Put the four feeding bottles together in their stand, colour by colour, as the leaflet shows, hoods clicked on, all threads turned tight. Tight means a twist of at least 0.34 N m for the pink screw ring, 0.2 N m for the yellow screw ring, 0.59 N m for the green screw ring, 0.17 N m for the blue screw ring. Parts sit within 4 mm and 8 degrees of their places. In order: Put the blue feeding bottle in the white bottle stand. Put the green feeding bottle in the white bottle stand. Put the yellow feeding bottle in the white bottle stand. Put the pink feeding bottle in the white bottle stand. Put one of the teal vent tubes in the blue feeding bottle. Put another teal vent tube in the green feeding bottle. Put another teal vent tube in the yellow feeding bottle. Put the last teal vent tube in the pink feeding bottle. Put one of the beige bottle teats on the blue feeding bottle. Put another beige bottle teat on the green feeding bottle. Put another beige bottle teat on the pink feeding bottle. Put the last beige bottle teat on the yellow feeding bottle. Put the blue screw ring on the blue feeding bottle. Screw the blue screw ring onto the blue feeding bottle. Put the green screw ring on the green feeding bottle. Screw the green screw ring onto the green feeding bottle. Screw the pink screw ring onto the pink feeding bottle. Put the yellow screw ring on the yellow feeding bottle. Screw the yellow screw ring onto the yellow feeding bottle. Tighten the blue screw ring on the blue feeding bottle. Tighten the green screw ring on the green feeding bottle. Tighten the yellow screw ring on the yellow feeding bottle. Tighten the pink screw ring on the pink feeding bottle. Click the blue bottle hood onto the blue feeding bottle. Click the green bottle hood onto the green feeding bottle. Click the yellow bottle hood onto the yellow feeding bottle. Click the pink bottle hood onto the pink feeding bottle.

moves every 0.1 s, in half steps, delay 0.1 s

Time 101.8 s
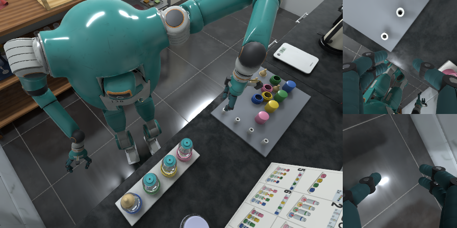C559 R373768318479586454409465476061t500461645i512539646m488539646e351663382 L564646354499600500478500402040t500529645i512472646m488472646e580572424

L597514593e447474576
L599516593500500498500e453480558
L597524593e462484542
L595532591e474490528
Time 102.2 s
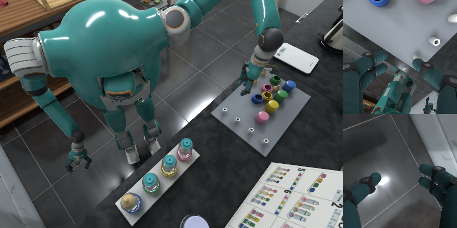C559 R373768318479586454409465476061t500461645i512539646m488539646e351663382 L585649375499600500479500402040t500529645i512472646m488472646e568565442

L593540589e486498514
L591546587502502498500e496504506
L587546585e506510500
L577540575
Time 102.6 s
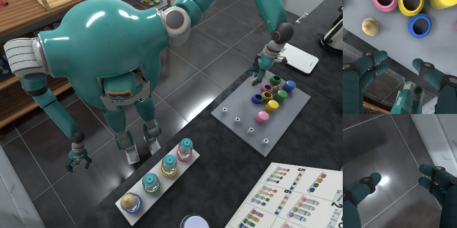C559 R373768318479586454409465476061t500461645i512539646m488539646e351663382 L607659398499600500478500402040t500529645i512472646m488472646e565565446

L556530554
L534518532
L516508514
L504502506500500498500
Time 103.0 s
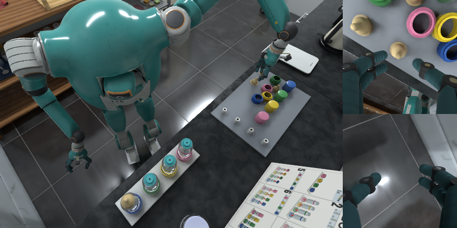C559 R373768318479586454409465476061t500461645i512539646m488539646e351663382 L618665408499600500478500402040t500529645i512472646m488472646e567567444

hold
hold
hold
L500500498
